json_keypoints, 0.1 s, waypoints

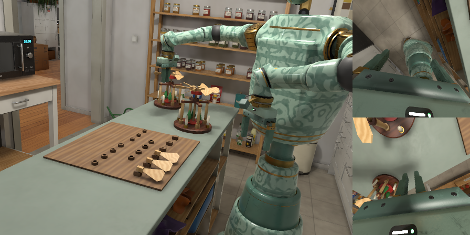R 351 -558 211, 1 -3 -100, 92 39 -1, 17. L 298 163 160, -1 0 -100, 0 -100 0, 110. Base. Camera 926 889 504, -40 -87 -30, -92 39 10
{"right": {"points": [350.1, -553.4, 331.0, 333.4, -564.8, 211.2, 367.9, -550.3, 210.9]}, "left": {"points": [299.2, 162.7, 279.7, 298.1, 98.0, 159.6, 298.1, 228.0, 159.9]}, "base": [0.0, 0.0, 0.000]}

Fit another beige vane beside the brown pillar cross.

{"right": {"points": [374.9, -506.4, 319.1, 358.1, -516.4, 199.3, 392.9, -502.8, 199.1]}, "left": {"points": [298.3, 163.1, 280.0, 298.3, 98.1, 160.0, 298.3, 228.1, 160.0]}, "base": [0.6, 0.6, 0.000]}
